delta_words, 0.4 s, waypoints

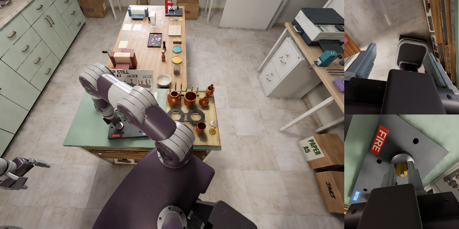R -340 808 397, 0 100 0, -71 0 70, 25. L -600 676 83, 0 100 0, 57 0 82, 94. Base. Head -55 60. Camera 875, 0 87 50, 100 0 0

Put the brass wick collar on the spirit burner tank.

R down 6 tipaway 0 close 25 L right 0 tipaway 0 B500500500
